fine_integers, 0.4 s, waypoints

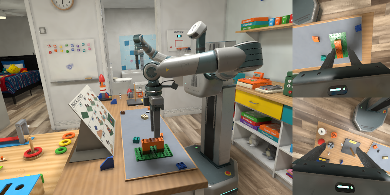R 363 -471 1050, 0 0 -100, 0 100 0, 128. L 603 444 880, 0 0 -100, 18 98 0, 49. Base. Camera 859 1078 1224, -32 -91 -27, -94 34 -5
36310,-47067,105015,-14,-31392,-24,12800,60301,44387,87978,2861,31261,5,4943,0,0,0

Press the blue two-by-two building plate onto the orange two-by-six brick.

36308,-46928,105071,-12,-31395,-28,12800,54570,56006,81703,1664,31305,-21,4943,-4,-5,-4
